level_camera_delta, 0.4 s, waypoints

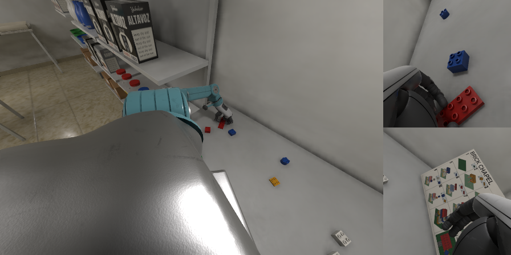R 449 346 -289, 0 100 0, 88 0 48, 51, tips 15 14 124, 21 80 125, 4 79 125. L 194 582 548, -1 100 0, -92 0 39, 16, tips 17 -24 107, 18 -66 108, 7 -44 71. Base. Head 78 49. Camera 583, 0 75 66, 100 0 0

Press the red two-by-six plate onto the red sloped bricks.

R500500500500500500501t500499500i500500500m500500500 L499463500500499500485t500497498i501507498m500500495 B500499500
